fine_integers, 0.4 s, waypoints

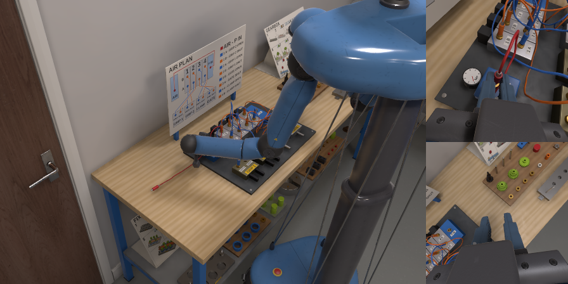R 572 -176 365, 56 -10 -82, -15 -99 2, 24. L 424 403 91, 57 -56 -60, -70 -71 0, 11. Base. Camera -840 854 1279, 70 -26 -66, -33 -94 2
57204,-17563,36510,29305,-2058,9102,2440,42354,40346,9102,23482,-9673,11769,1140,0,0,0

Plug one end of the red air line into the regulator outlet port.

57164,-17580,36527,29305,-2059,9105,2440,42342,40347,8757,23483,-9669,11775,0,12,6,-1
